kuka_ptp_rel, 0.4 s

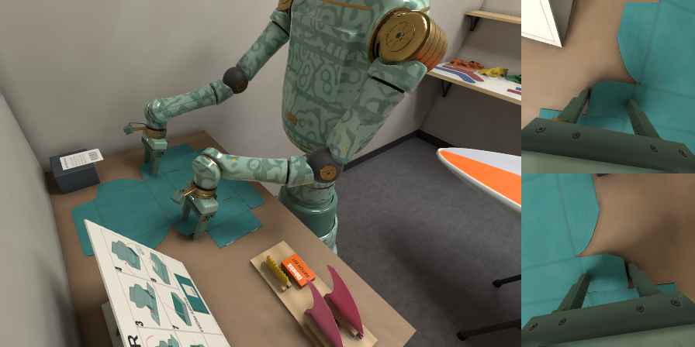R joints 40 2 -12 46 35 -76 13, 588 -190 798, 28 12 -95, 24 -97 -5, 70. L joints 26 2 -28 71 29 -88 67, 513 128 799, 32 3 -95, 24 -97 5, 70. Torso joints 423. Base. Camera 585 665 1422, -36 -69 -62, -91 40 8

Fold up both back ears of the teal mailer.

R: PTP_REL {A1 -0.55, A2 -0.54, A3 1.31, A4 2.27, A5 2.35, A6 -2.97, A7 0.14}
L: PTP_REL {A1 -0.37, A2 -0.27, A3 0.79, A4 1.70, A5 1.21, A6 0.00, A7 -0.26}
